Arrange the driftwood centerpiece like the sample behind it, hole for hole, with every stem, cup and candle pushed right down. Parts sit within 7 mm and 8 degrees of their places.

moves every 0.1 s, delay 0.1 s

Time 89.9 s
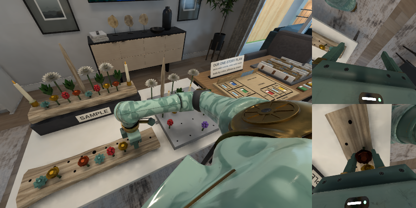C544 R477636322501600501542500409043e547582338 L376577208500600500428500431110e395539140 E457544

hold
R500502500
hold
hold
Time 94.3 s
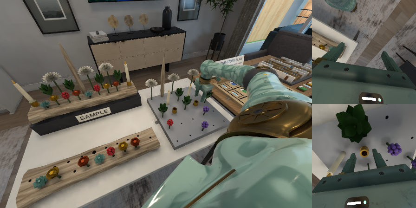C544 R575636401502600498542498409050e586558335 L376577208500600501428500431110e395539140 E457544

hold
hold
R497511499
R494521498
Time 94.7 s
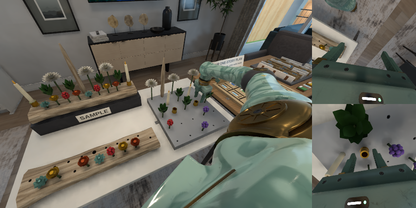C544 R574638401502600499542498409050e586559335 L376577208500600501428500431110e395539140 E457544

R494524498
R497520499
R500514499
R500509499
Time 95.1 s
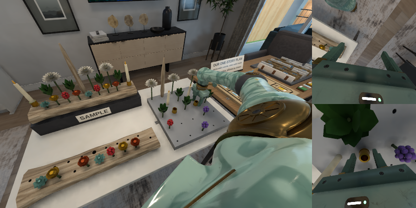C544 R573646400502600498542498409050e583564336 L376577208500600500428500431110e395539140 E457544

hold
hold
hold
R500501500501500500477
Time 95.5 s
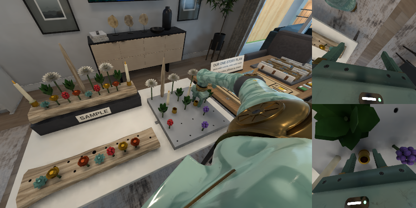C544 R573647400502600499542498409050e582564336 L376577208500600500428500431110e395539140 E457544

hold
hold
hold
R500497500
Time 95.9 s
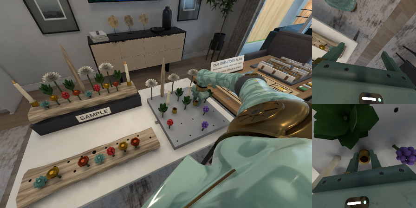C544 R573647400502600500542499409032e583564335 L376577208500600500428500431110e395539140 E457544

R500491500500500500493
R501483500
R500476500
R500469500
